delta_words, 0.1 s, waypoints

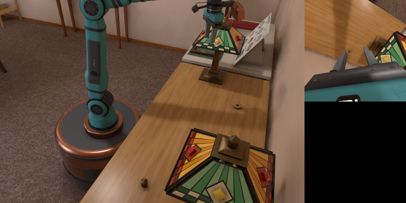R 275 438 1040, 1 100 0, -23 1 97, 50. Base. Camera 809, 1 62 78, 100 -1 0

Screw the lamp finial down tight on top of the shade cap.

R left 29 down 14 near 39 ccw 6 B500500500
